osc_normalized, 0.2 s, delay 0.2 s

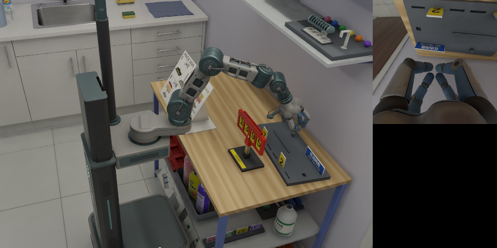R 697 -299 1053, 50 -20 -84, 69 68 26, 16, tips 0 -19 156, 15 0 154, 0 16 154, -16 0 154. Base. Camera -338 -1370 2093, 32 73 -61, 93 -38 4

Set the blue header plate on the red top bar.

[0.166, -0.097, -0.224, 0.047, -0.086, 0.002, 0.68, 0.000, 0.000, 0.000, 0.000, 0.000, 0.000, 0.000, 0.000, 0.000, 0.000, 0.000, 0.000, 0.000, 0.000, 0.000]
